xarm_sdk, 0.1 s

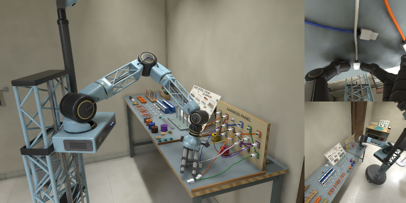R 588 125 11, -27 -10 -96, 7 -99 9, 24, tips 0 -25 158, 30 125 157, 0 23 160, -30 124 157. Base. Camera 555 -997 719, -12 95 -29, 99 11 -4
arm.set_servo_cartesian([587.5, 125.3, 10.5, 174.9, 16.1, 2.6])
arm.set_gripper_position(133)
arm.move_thumb(0.0, -24.6, 157.9)
arm.move_index(30.3, 124.8, 156.7)
arm.move_middle(0.0, 22.6, 160.0)
arm.move_ring(-30.3, 124.2, 157.5)
base.move(0.0, 0.0, 0.0)

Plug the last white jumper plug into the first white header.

arm.set_servo_cartesian([586.9, 122.6, 1.3, 174.9, 16.2, 2.5])
arm.set_gripper_position(132)
arm.move_thumb(0.0, -24.6, 157.5)
arm.move_index(30.3, 124.7, 156.8)
arm.move_middle(0.0, 22.2, 159.5)
arm.move_ring(-30.3, 125.2, 156.8)
base.move(0.2, 0.0, 0.0)
